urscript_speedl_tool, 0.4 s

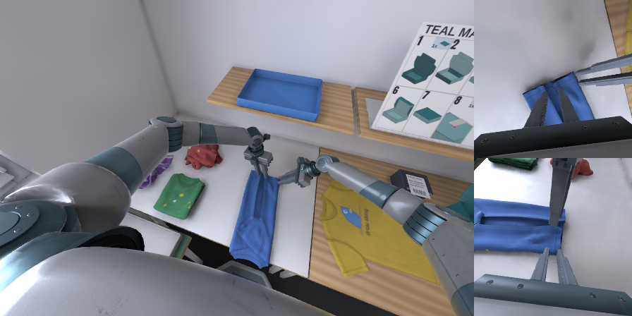R 229 783 456, -53 83 19, 32 0 95, 20. L 132 767 484, 25 96 -9, 81 -26 -53, 29. Base. Head 18 52. Camera 1593, 0 79 61, 100 0 0

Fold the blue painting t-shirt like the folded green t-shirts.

speedl(in_tool([0.005, -0.001, -0.015, 0.01, -0.18, -0.01]), a=5) # right
rq_move(215) # right
speedl(in_tool([-0.003, -0.016, -0.008, 0.02, -0.02, 0.61]), a=5) # left
rq_move(196) # left
set_base([0.000, 0.000, 0.000])
set_head([0.00, 0.00])
